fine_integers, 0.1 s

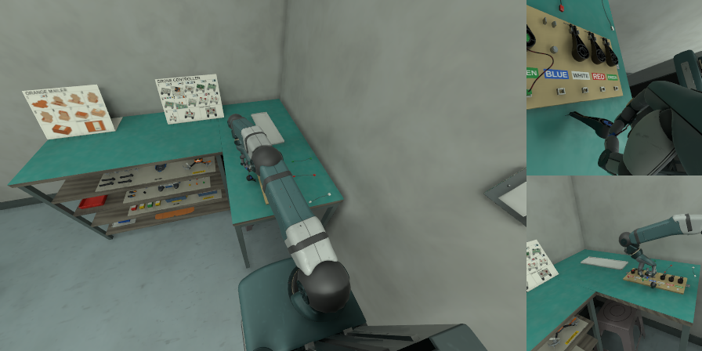R 627 85 89, -9 29 -95, -85 -52 -8, 0, tips 18 36 106, 19 54 108, 6 44 63. Base. Head -14 49. Camera 16 154 746, 64 -16 -75, -25 -97 0
62741,8530,8902,-25489,14030,3224,0,1755,3618,10577,1872,5445,10812,617,4445,6309,0,0,0,-2513,8551

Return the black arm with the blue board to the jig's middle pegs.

62962,9820,8090,-25693,13707,3268,0,1846,4040,10349,1976,4920,10455,617,4453,6309,11,0,1,-2517,8552
